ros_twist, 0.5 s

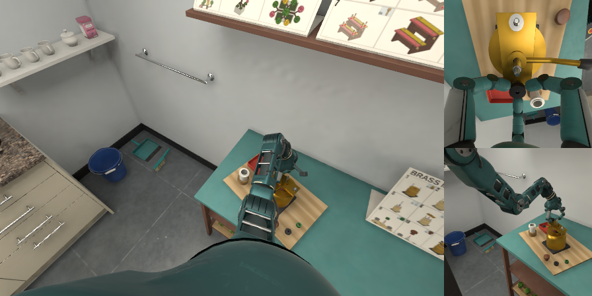R 602 -49 171, 0 1 -100, -50 86 1, 28, tips 0 -23 135, 19 11 135, -19 11 135. Base. Camera 100 27 918, 58 22 -78, 35 -93 0

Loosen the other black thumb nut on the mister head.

twist: {linear: {x: 0.000, y: 0.000, z: -0.001}, angular: {x: -0.01, y: -0.01, z: -0.80}}
gripper: {position: 0.006}
thumb: {thumb_x: 0.000, thumb_y: 0.033, thumb_z: -0.016}
index: {index_x: -0.040, index_y: -0.024, index_z: -0.028}
middle: {middle_x: 0.040, middle_y: -0.024, middle_z: -0.029}
cmd_vel: {linear: {x: 0.000, y: 0.000}, angular: {z: 0.000}}
